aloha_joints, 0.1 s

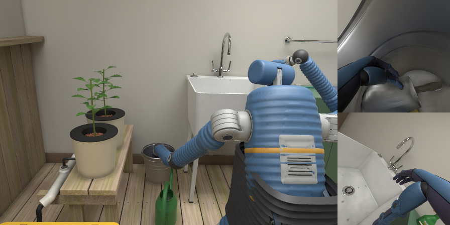R joints 104 45 -30 128 68 -91 38, 674 -180 948, 35 19 -92, 80 44 40, 116, tips 15 -27 139, 23 111 142, 6 111 142, -11 112 137. L joints 65 22 -8 39 22 -41 2, 966 559 91, -2 -1 -100, -97 -25 2, 2, tips 16 -31 144, 22 -50 143, 6 -47 142, -10 -40 134. Torso joints 25. Camera -955 563 1244, 94 -4 -33, -3 -100 3
[1.136, 0.382, -0.131, 0.680, 0.385, -0.712, 0.037, 0.02, 0.016, -0.031, 0.144, 0.022, -0.050, 0.143, 0.006, -0.047, 0.142, -0.010, -0.040, 0.134, 1.817, 0.793, -0.520, 2.232, 1.192, -1.596, 0.661, 1.00, 0.015, -0.027, 0.139, 0.023, 0.111, 0.142, 0.006, 0.111, 0.142, -0.011, 0.112, 0.137, 0.025]

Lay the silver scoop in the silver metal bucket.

[1.135, 0.380, -0.130, 0.669, 0.393, -0.702, 0.029, 0.02, 0.015, -0.032, 0.144, 0.022, -0.051, 0.143, 0.006, -0.049, 0.142, -0.010, -0.043, 0.135, 1.823, 0.791, -0.519, 2.230, 1.194, -1.599, 0.661, 1.00, 0.015, -0.027, 0.139, 0.023, 0.111, 0.142, 0.006, 0.111, 0.142, -0.011, 0.111, 0.137, 0.024]
